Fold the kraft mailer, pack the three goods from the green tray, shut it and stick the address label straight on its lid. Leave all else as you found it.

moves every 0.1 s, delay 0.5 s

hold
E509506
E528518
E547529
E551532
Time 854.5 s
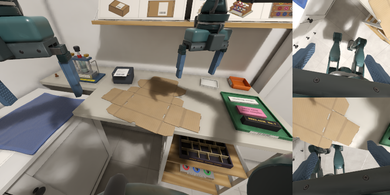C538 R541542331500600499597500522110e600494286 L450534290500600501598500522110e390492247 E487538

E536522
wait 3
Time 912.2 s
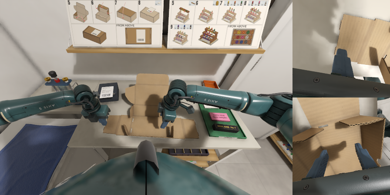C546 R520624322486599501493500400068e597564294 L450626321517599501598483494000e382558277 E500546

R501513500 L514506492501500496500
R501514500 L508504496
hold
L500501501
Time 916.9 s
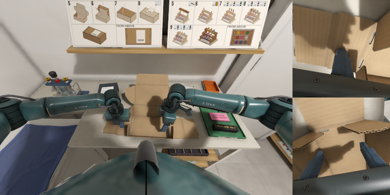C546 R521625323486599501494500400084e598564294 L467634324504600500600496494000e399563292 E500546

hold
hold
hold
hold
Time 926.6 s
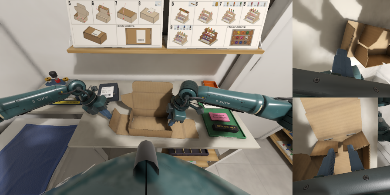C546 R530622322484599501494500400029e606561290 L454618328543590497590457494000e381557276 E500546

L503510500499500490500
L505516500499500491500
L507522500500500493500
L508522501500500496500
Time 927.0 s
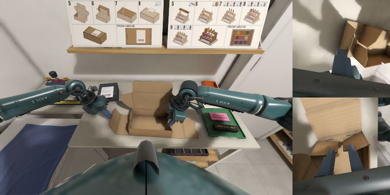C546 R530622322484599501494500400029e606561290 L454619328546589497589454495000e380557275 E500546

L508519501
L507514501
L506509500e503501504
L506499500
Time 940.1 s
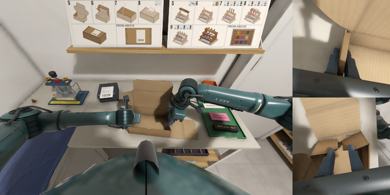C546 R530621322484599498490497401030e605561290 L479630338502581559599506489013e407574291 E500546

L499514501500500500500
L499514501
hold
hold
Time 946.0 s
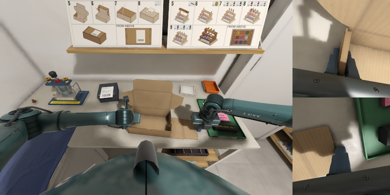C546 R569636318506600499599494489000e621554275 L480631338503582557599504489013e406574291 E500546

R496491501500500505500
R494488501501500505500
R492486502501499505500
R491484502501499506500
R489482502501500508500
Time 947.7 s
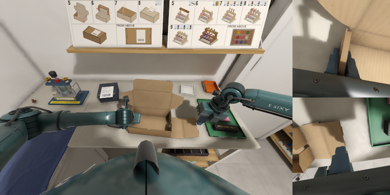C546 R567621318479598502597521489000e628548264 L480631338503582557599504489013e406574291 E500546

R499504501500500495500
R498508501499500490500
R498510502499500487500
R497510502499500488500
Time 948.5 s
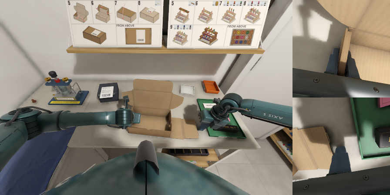C546 R571633318485599502598515489000e627551265 L480631338503582557599504489013e406574291 E500546

R483477502502499519500
R479477502502499519500
R476479503502500519500
R477482503502500517500e503496494
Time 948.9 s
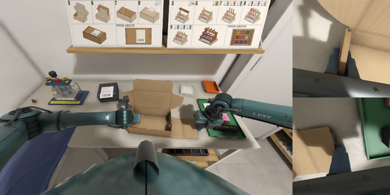C546 R568634318490599501599510489000e624553270 L480631338503582557599504489013e406574291 E500546

R485489502501500511500
R494496501
hold
hold
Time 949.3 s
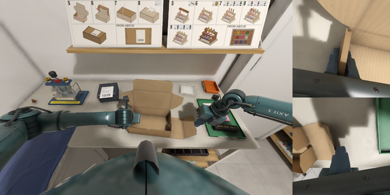C546 R561624319464593504593537490000e628550264 L479631338503582557599504489013e406574291 E500546

R497508500501500507500
R495516500502500513500
R494523500501500511500
R493525501500500506500
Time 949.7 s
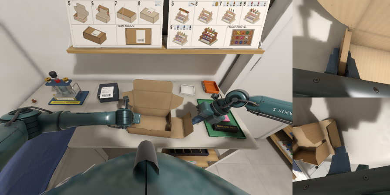C546 R556620320452587505587548490000e629550262 L480632338503582557599504489013e406574291 E500546

R492522502500500503500
R493516502
R495504501
R494493500
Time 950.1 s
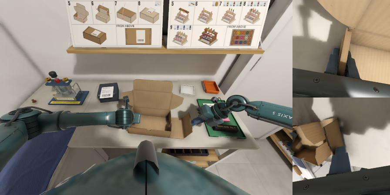C546 R555625320441580507580560491000e629552260 L479632338503582557599504489013e406574291 E500546

R492486501
R489484501
R486483502
R484484502
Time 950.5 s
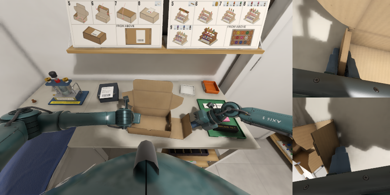C546 R553632320439579507578562491000e627556262 L479632338503582557599504489013e406574291 E500546

R488489502
hold
hold
hold
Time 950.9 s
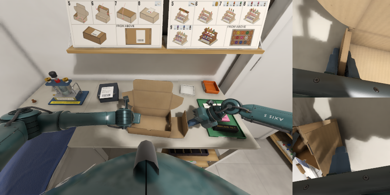C546 R550626320439579507578562491000e628554262 L479632338503582557599504489013e406574291 E500546

R497500504504503497540
R495499508509507495540
R493497510512509494540
R491497510512509494540
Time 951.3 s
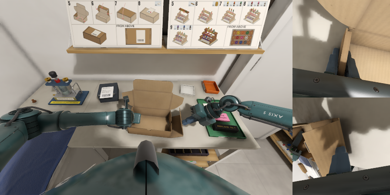C546 R547622320439579507578562491000e627554264 L480632338503582557599504489013e406574291 E500546

R489497510512509493540e497500507
R488499509512509492540
R489500510513509492532
R491501510512508494500
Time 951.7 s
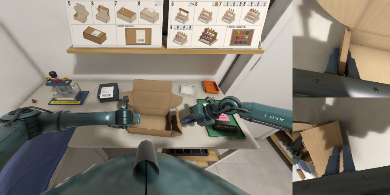C546 R545622322445581520581558491018e628553263 L479632338503582557599504489014e406574291 E500546

R494500508508506497500
hold
R500501502501501499500
hold
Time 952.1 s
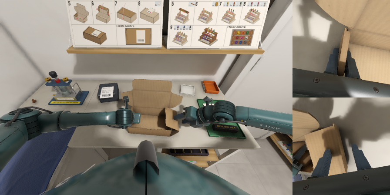C546 R541621325456581538585551490050e626554265 L479632338503582557599504490014e406574291 E500546

hold
R488501509504501498489
R476502516508501496500
R471502517509502492500
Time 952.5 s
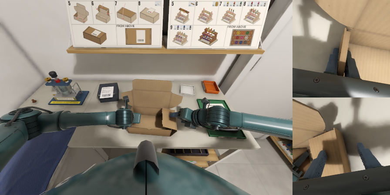C546 R539621327461579548587549490068e625558267 L479632338503582558599504490014e406574291 E500546

R475503512507503488500
R485507507504503485500
R495513505502502483500
R503517503500501483500e479505519
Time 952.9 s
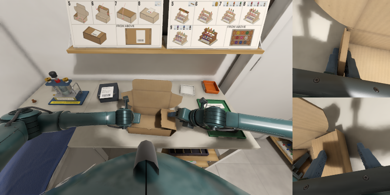C546 R535621329463577552588548491064e623559269 L479632338503582558599504490014e406574291 E500546

R506517501499500484500
R505511501499500490500
R502505501499500496500
hold
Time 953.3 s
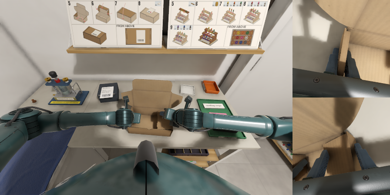C546 R527623333480577560595531492057e611568281 L479632338503582558599504490014e406574291 E500546

hold
R504507501499500495460
R508512501499500491460
R508509501499500492460
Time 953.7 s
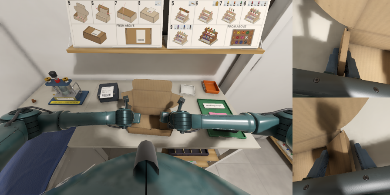C546 R529628333495580560599513492057e604569287 L479631338503582558599504490014e406574291 E500546

R506504500499500494460
R505500500500500496464
R508499502500501498500
hold
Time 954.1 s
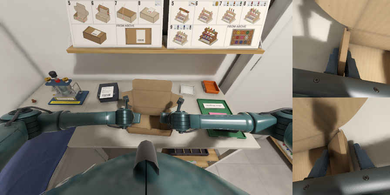C546 R530630333499581559599508492050e603570288 L479631338503582558599504490014e406574291 E500546

R502500502
L498509500
hold
hold
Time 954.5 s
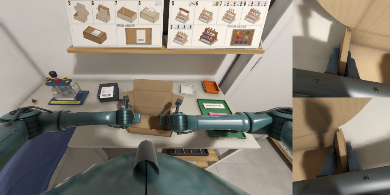C546 R532630333504581559600501492012e602570289 L480631338503582557599504489013e406574291 E500546

R502504501500500499510
R503508500500501499504
R503511500500501499500
R501510500
R501512500
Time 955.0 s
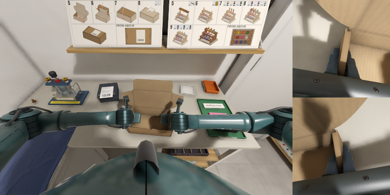C546 R533630333505581558600500491009e602569289 L480631338503582557599504489013e406574291 E500546

R501514500
R502514500
hold
hold
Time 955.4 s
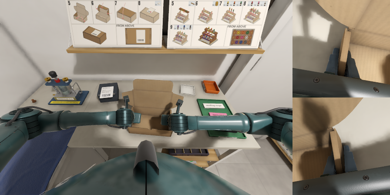C546 R533632333506581559600499491013e602570289 L480631338503582557599504489013e406574291 E500546

hold
R501506501501500499487 L499504501501500500494
R499500503501500500500 L499501502500500500494
R494499510502497500500 L494500505501498500494
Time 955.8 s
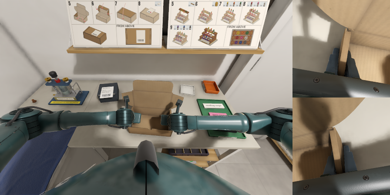C546 R533633333506582557600499491013e602570289 L480631338503582557599504489013e407574292 E500546

R490499517502495500500 L487500506501495501495
R487499518502494500500 L485501506501494502495
R488499517502494500500 L486501506501494502495
R493500511 L491501504
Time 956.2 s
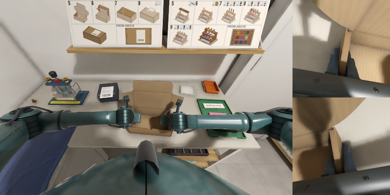C546 R533633332506583555600499491010e602570289 L480631338503582556599503490011e407574291 E500546

R497500504
R500500501 L498501500
hold
hold
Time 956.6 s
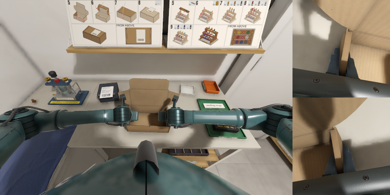C546 R528633338501583556600500498009e599569291 L475631340500582557600502497009e405573290 E500546

hold
R501500500500500499540 L499502500500500503519
R501500500500500499540
R500500500501500500540
R499501500500500500540
R500501500500500500540
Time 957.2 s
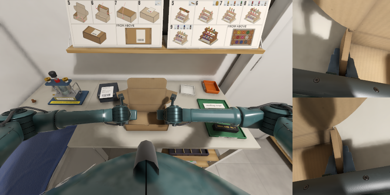C546 R527633340500582557600500501009e598569292 L474631341499582558600502499009e404573290 E500546

R500501500500500500536 L501501500500500500500
hold
hold
hold
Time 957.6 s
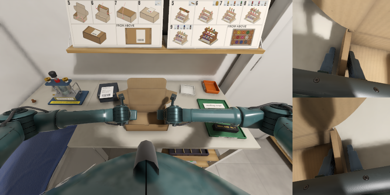C546 R527632340500582557600500501031e598569292 L473631341497582557600504499028e404573290 E500546

hold
R500494496 L501493497500500499500
R501481490498500500500 L500480491498500497500
R503469485496501501500 L498467486495500496500
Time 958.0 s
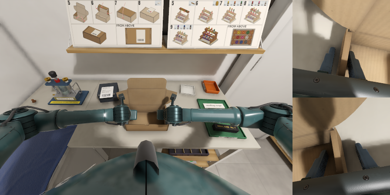C546 R527632340500582557600499500065e598569292 L473631341497582557600504500028e405573290 E500546

R505463480493501501500 L497462482493500497500
R512466482492503501500 L493465483492497498500
R523471488493507502500 L489472488493493498500
R533480494494514503500 L487480494493487497500
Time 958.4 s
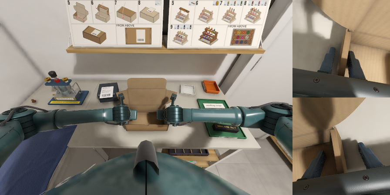C546 R527630339500583556600499501072e598568292 L473629340497583556600503500028e404573290 E500546

R539488498494522505500 L486484498493480495500
R541494501493526507500 L485487500493475493500
R541497503493528507500 L485488502493473493500
R542499504494528507500 L485488503492473493500
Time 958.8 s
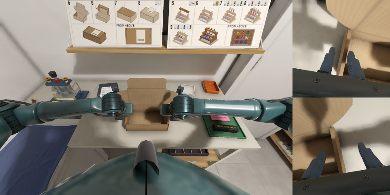C546 R531616331501588548600501497072e603561291 L471614333500588548600499503028e399566290 E500546

R542500504494528507500 L485488504492473493500
R542501504493528507500 L485489505492473493500
R542503504493528507500 L485489506493473493500
R542504504494528507500 L485489507493473493500
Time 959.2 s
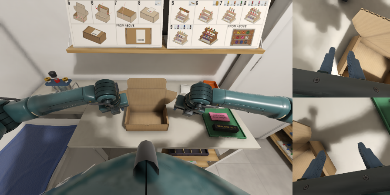C546 R548610331507592537593508464072e613556284 L464607332495593537594492534028e397563290 E500546

R542504504494528507500 L485489508492473494500
R541506505494528507500 L485490509492473493500e495489500
R541508505493528507500 L485490509493474493500
R540509505493528507500 L485490509493474494500
